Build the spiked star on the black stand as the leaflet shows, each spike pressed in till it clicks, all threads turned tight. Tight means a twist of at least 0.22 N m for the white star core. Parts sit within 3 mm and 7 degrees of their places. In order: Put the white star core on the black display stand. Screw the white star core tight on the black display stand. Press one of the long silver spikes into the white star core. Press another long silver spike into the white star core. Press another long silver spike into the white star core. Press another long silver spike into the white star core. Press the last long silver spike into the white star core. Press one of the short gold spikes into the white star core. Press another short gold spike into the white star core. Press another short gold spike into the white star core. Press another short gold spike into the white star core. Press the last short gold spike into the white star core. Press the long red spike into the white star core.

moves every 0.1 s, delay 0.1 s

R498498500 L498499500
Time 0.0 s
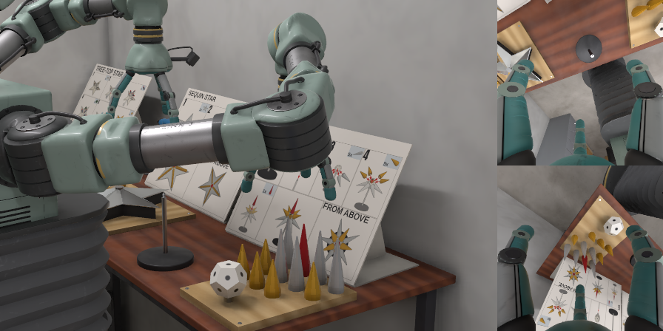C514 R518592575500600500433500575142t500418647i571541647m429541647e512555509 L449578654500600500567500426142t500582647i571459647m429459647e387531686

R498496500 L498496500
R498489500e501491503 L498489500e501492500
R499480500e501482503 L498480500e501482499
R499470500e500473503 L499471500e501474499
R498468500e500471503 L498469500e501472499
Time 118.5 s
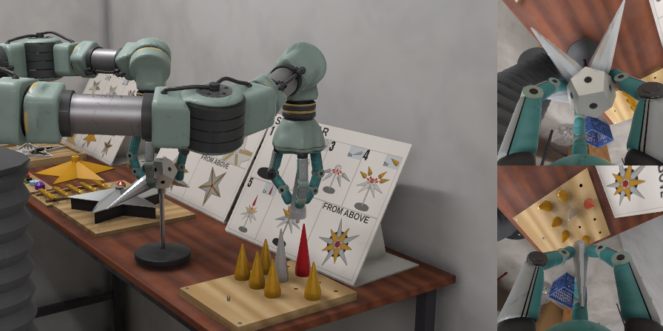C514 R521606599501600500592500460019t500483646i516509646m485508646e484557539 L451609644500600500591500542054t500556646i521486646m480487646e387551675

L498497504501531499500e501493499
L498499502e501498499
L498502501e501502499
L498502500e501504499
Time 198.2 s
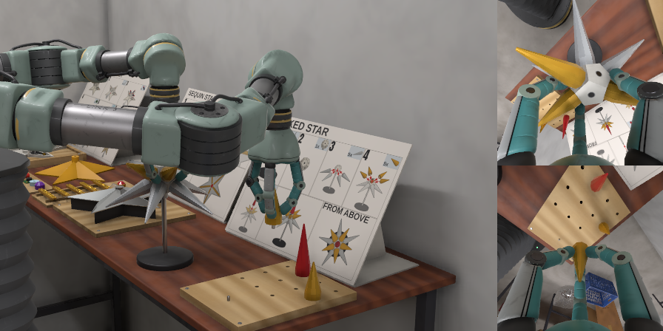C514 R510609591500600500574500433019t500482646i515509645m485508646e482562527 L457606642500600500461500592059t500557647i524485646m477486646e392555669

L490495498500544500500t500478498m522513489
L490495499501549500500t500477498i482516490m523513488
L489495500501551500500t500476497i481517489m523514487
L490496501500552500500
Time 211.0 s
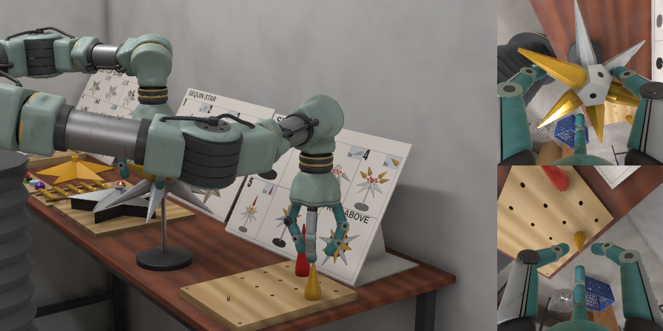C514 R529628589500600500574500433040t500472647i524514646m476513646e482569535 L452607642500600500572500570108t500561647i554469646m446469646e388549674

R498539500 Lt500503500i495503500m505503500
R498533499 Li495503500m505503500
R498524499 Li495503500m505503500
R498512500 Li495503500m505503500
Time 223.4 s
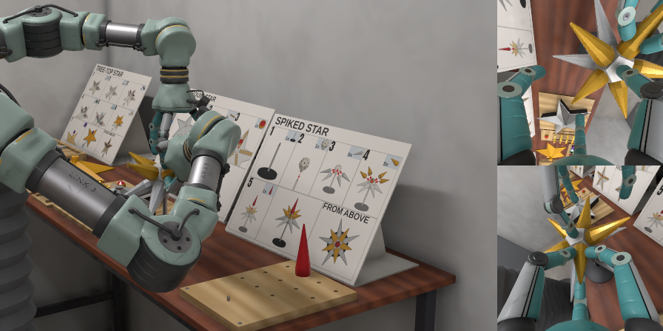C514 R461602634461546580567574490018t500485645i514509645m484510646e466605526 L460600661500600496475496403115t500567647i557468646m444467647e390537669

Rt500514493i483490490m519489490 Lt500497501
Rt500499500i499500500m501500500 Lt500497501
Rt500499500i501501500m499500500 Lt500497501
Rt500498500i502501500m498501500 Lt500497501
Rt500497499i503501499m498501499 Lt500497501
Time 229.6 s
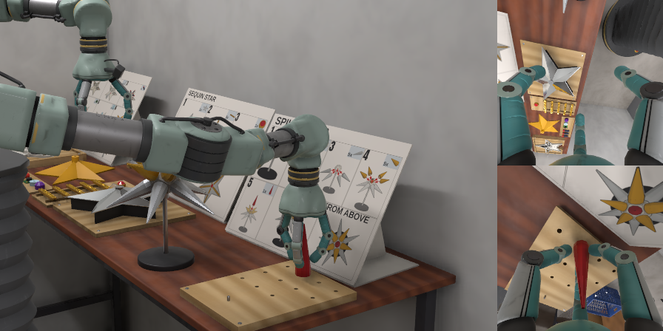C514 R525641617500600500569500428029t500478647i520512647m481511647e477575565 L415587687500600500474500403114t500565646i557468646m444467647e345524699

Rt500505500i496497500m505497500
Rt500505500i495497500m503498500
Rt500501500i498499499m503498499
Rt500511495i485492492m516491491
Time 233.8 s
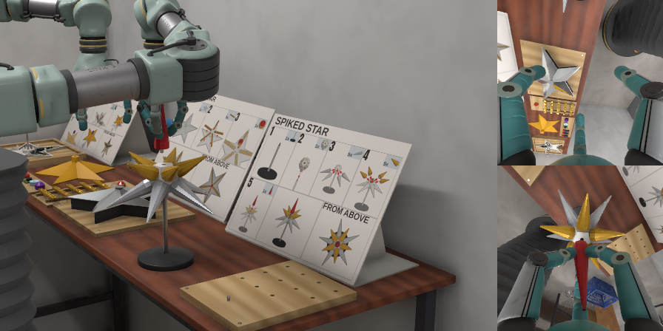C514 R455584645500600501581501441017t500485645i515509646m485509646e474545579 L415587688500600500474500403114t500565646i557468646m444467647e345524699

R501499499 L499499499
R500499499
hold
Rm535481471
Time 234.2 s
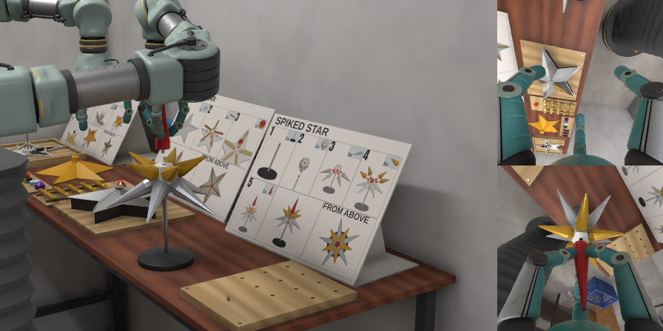C514 R455584645500600501581501441017t500485645i515509646m485509646e474545579 L415587688500600500474500403114t500565646i557468646m444467647e345524699

hold
R499502500498500499500
R499507501495500498500
R499512502494500498500
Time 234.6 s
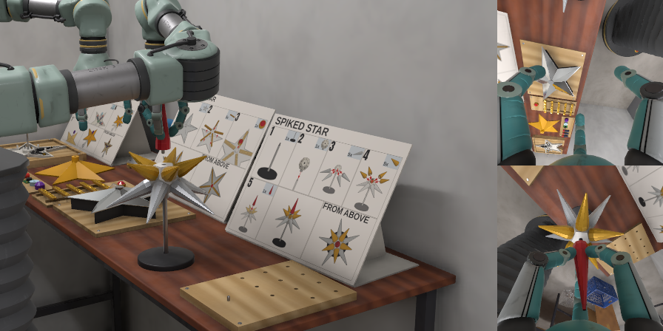C514 R455585645500600500581500441018t500485645i516509646m485509646e474544579 L415587688500600500474500403114t500565646i557468646m444467647e345524699

R499515502
R499515500
R500515499
R500513498
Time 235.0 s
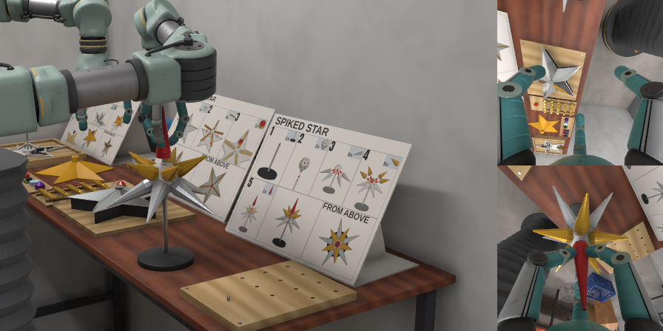C514 R455590646502600495581496441018t500485645i516509646m485509646e472545582 L414587688500600500474500403114t500565646i557468646m444467647e345524699

R500512498
R499511499e500513501
R499510499e500513501
R499511499
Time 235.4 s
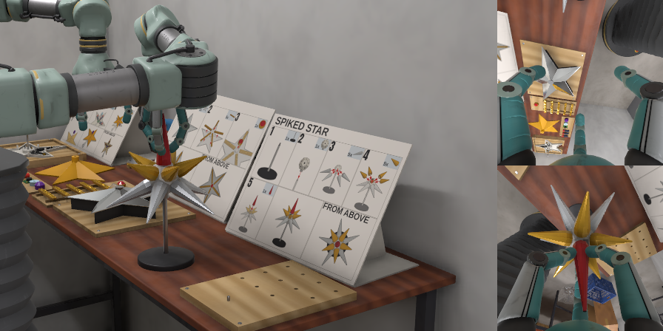C514 R455593646502600496581496441017t500485645i515509646m485509646e473548582 L414587687500600500474500403114t500565646i557468646m444467647e345524699

hold
Rt500525484i466480473m534479472
hold
hold
R500505499
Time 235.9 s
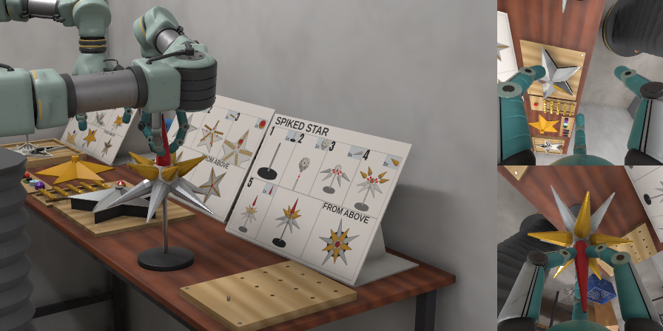C514 R455593645502600496581496441017t500485645i516509646m485509646e473550582 L414587687500600500474500403114t500565646i557468646m444467647e345524699

R500501499
R500498500
R500495500
hold
R499495499
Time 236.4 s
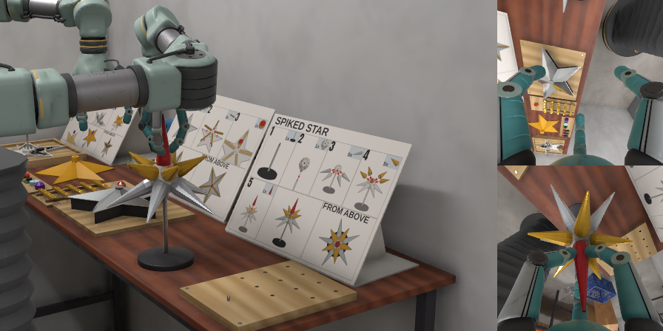C514 R455593646502600495581496441017t500485645i515508646m485509646e473549582 L415587688500600500474500403114t500565646i557468646m444467647e345524699

hold
hold
Rt500513493i481490489m519489489
Rt500501500i499500500m501500500
Rt500499500i501501500m499501500
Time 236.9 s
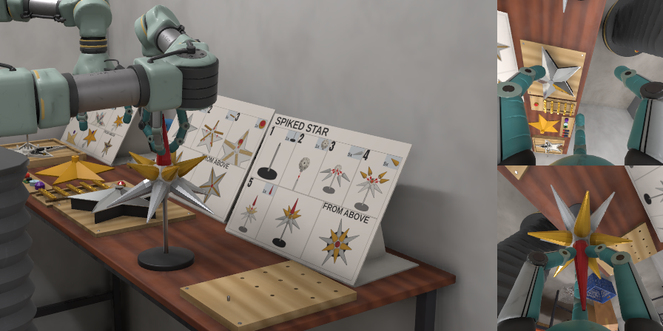C514 R455593646502600495581496441018t500485645i516508646m485509647e473549582 L415587688500600500474500403114t500565646i557468646m444467647e345524699

Rt500498499i502501499m498501499
Rt500497500i503501500m498501499
Rt500492500i507504500m493504499
Rt500490501i508505500m492505500
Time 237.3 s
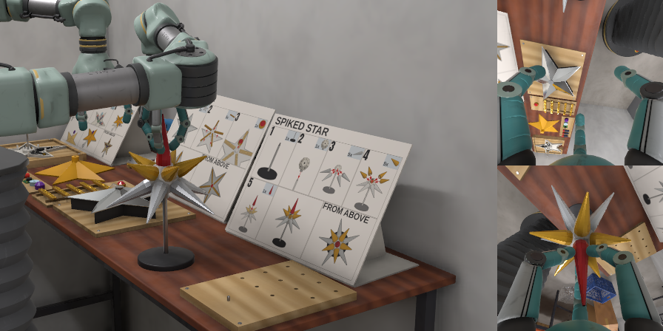C514 R455592646502600495581496441024t500482645i518510646m482511647e473548582 L414587688500600500474500403114t500565646i557468646m444467647e345524699

Rt500491501i506504500
Rm497502500
hold
R499491499
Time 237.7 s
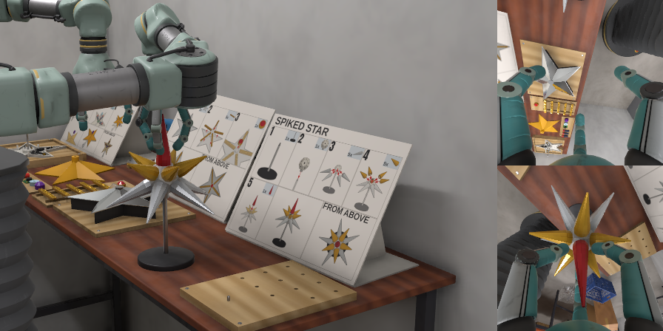C514 R455592646502600495581496441042t500471646i525514646m474515647e473548582 L415587688500600500474500403114t500565646i557468646m444467647e345524699

R499478499t500499500
R499462499
R499449499
R500444495
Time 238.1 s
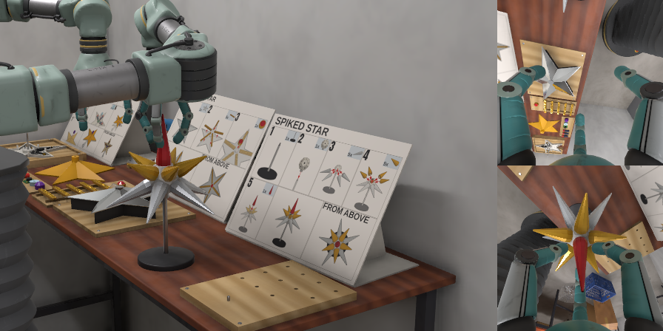C514 R455587646502600495581496441043t500470646i526515646m474515646e472544582 L415587688500600500474500403114t500565646i557468646m444467647e345524699

R502445487
R507456473
R514472455
R518487440
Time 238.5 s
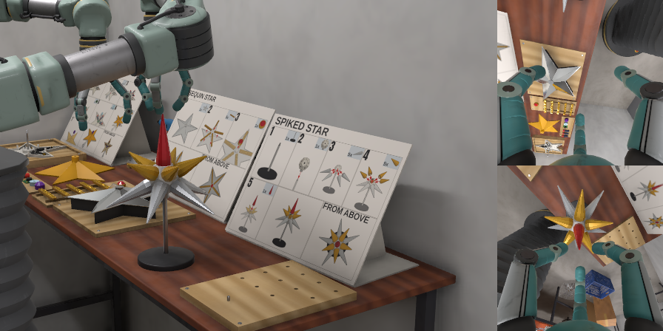C514 R456569643502600495581496441043t500470646i526515646m474515646e471530579 L414587688500600500474500403114t500565646i557468646m444467647e345524699

R520499432501500500500
R518506430501500501500
R516510431502500501500
R514513432
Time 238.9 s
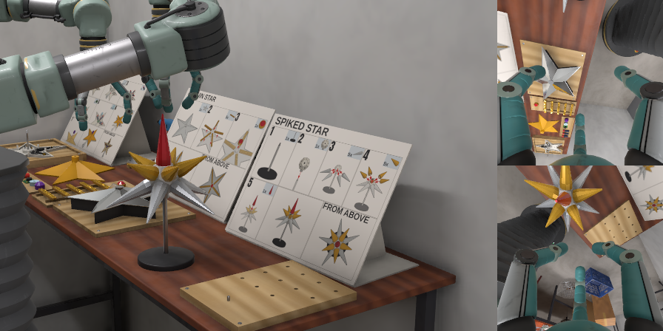C514 R463567622502600497581496442044t500470646i526515646m474515646e478530559 L415587687500600500474500403114t500565646i557468646m444467647e345524699

R514514432502500501500
R513513437
R511510446501500501500e500517445
R507507462501500501500
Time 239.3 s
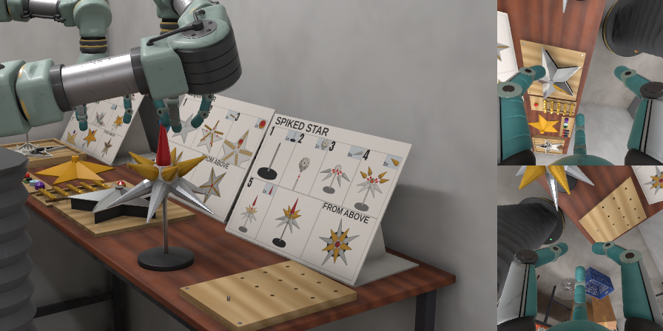C514 R468572600501600499581499442044t500470646i526515646m474515646e482535535 L415587687500600500474500403114t500565646i557468646m444467647e345524699

R503503480
hold
hold
R498499500
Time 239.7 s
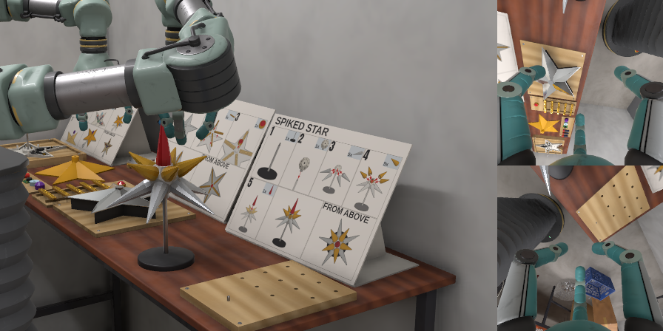C514 R471574590500600500581500442044t500470646i526515646m474515646e481539525 L415587687500600500474500403114t500565646i557468646m444467647e345524699

hold
hold
hold
hold
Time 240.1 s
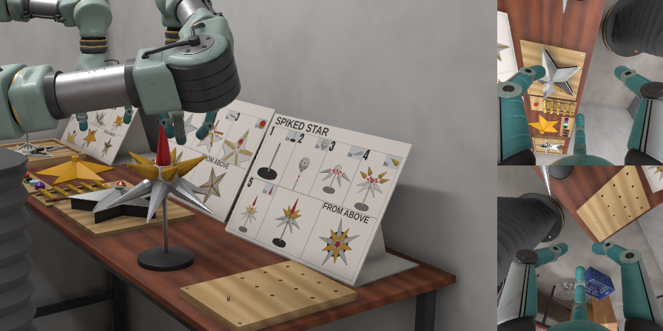C514 R471574591500600500581500442044t500470646i526515646m474515646e481539525 L415587687500600500474500403114t500565646i557468646m444467647e345524699

hold
hold
hold
hold
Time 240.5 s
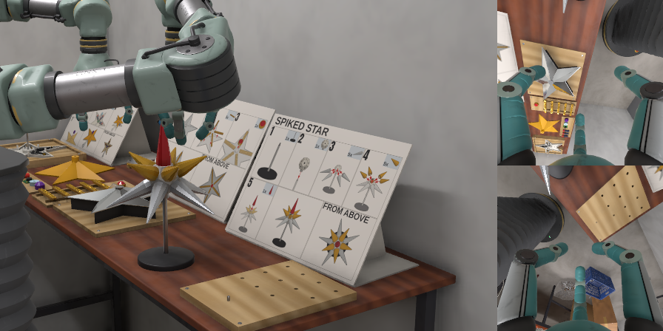C514 R471574591500600500581500441044t500470646i526515646m474515646e481539525 L415587687500600500474500403114t500565646i557468646m444467647e345524699

hold
hold
hold
hold
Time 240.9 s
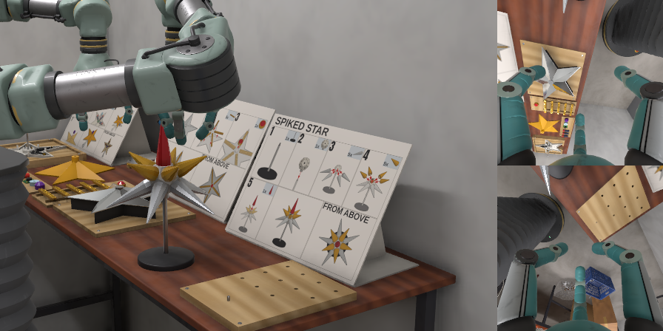C514 R471574591500600500581500441044t500470646i526515646m474515646e481539525 L415587687500600500474500403114t500565646i557468646m444467647e345524699

done
